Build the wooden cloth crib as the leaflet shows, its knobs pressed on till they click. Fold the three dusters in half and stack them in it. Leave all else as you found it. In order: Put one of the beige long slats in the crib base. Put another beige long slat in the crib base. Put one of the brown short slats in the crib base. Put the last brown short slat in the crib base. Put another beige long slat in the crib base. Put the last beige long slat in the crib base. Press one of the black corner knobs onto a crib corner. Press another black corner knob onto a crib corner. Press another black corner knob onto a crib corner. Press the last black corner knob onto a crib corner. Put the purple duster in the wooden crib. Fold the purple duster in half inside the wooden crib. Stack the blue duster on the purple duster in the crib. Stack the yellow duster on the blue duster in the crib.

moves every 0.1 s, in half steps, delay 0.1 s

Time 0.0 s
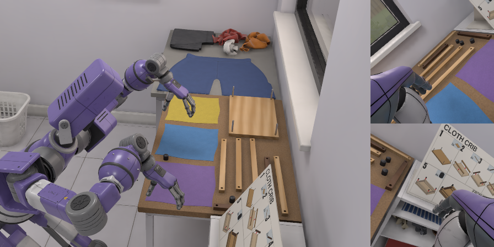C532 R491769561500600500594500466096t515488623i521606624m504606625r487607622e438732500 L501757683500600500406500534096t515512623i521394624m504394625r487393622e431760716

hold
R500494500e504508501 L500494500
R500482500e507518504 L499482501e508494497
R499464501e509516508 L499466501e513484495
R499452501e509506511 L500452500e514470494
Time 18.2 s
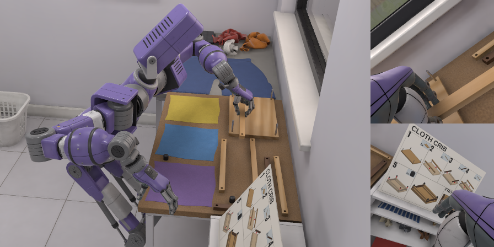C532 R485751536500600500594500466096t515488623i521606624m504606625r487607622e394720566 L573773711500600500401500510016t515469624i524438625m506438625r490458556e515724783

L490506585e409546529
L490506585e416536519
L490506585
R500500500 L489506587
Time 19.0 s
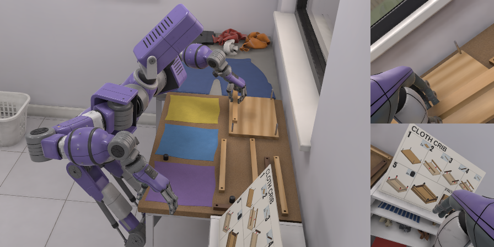C532 R485751536500600500594500466096t515488623i521606624m504606625r487607622e394721566 L569775745500600500401500510016t515469624i524438625m506438625r490458556e483740789

L498502520
hold
hold
hold
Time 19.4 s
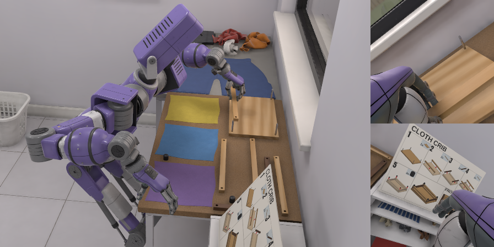C532 R485751536500600500594500466096t515488623i521606624m504606625r487607622e394721566 L568776750500600500401500510016t516469624i522438626m505439625r490457555e480741789

L500500500499500499500
L500498500497502497500
L500498500497504497500
L500498500496506496500
L499502499496506496500
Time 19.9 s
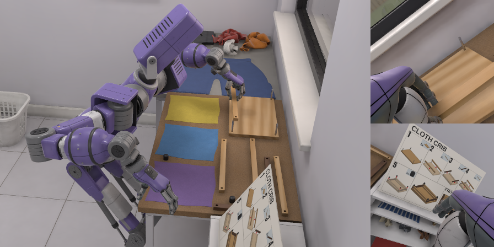C532 R485751536500600500594500466096t515488623i521606624m504606625r487607622e394721566 L568775750501600499401502512016t516469624i522438626m505439625r490457555e479742789

L497506500496506496500
L497506500497504494500
L500506500497502497500
L500504500499502499500
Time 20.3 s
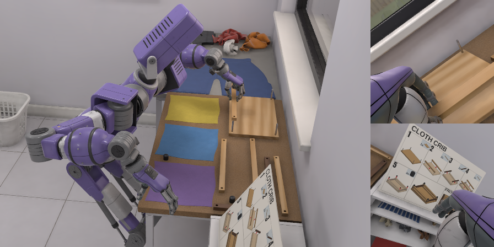C532 R485751536500600500594500466096t515488623i521606624m504606625r487607622e394721566 L568776749505600496401505515016t516469624i522438626m505439625r490457555e476743788

hold
Lt502467486i499520492m501515493
hold
Le499494501
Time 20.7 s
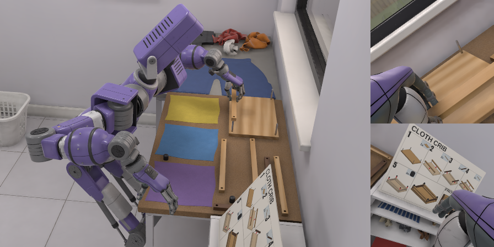C532 R485751536500600500594500466096t515488623i521606624m504606625r487607622e394721566 L568777749505600496402506516016t516469624i522438626m505439625r490457555e476744788

hold
L499500499t504467485i496517493
L499502499
L500504500
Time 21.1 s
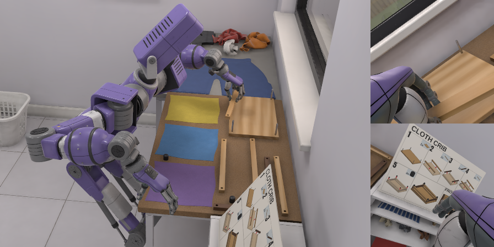C532 R485751536500600500594500466096t515488623i521606624m504606625r487607622e394720566 L568777749505600496402506516016t514470624i525440625m507438625r490457555e475743788

L500506500
L500506500500502500500
L500506500
L500506500t506467486
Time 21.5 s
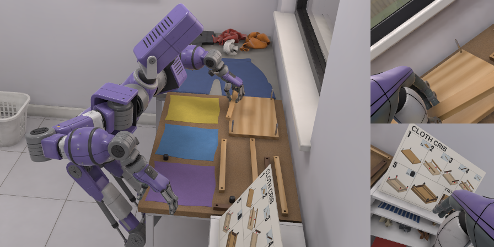C532 R485751536500600500594500466096t515488623i521606624m504606625r487607622e394720566 L568778749505600496402506517016t514470624i524440625m507438625r490457555e475743788

L500508500
L500506500
L500504500
hold
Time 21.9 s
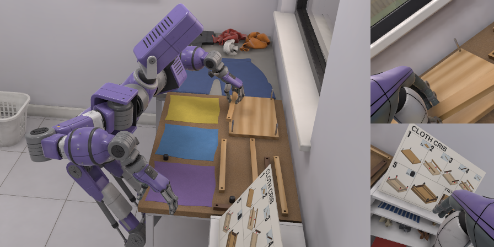C532 R485751536500600500594500466096t515488623i521606624m504606625r487607622e394720566 L568780749505600496402506517016t515470624i524439625m507439625r490457555e475743788

hold
hold
L500494500t505472489i497515494m498512495
L500488500t504476491i498512495m498510495
L500482500t504479493i498511496m499509496
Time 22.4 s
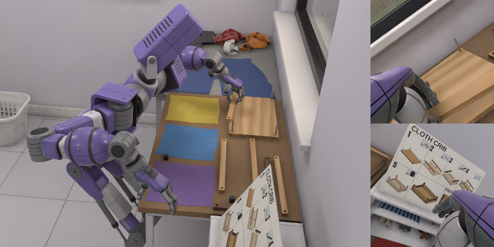C532 R485751536500600500594500466096t515488623i521606624m504606625r487607622e394720566 L568779749505600496402506517016t515470624i524439625m507438625r490457555e475743788

L500480500t503481494i499510496m500508497
L500482500501496499500t503483495m500507497
L500486500503492500500t503484495i499509497
L500492500504490501500t503485496m500506498
